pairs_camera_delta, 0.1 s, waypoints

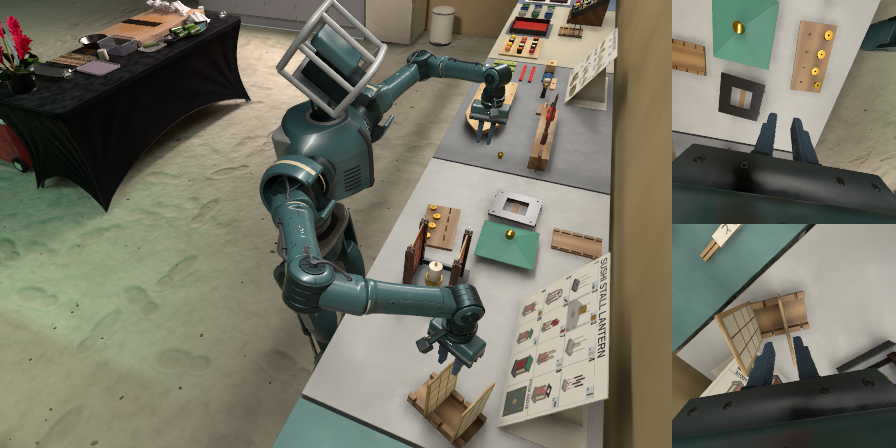R 251 307 984, 3 75 67, -65 -49 58, 27. L 473 -270 1428, 3 75 66, -91 -26 33, 21. Base. Camera 1086, -4 -75 -66

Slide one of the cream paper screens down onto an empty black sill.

R: position x=-1 y=-2 z=+1 rotation rx=-0.3 ry=-0.5 rz=-0.4 | L: position x=+0 y=+0 z=+0 rotation rx=+0.0 ry=+0.2 rz=-0.1 | base forward=+0 left=+0 turn_left=+0.0
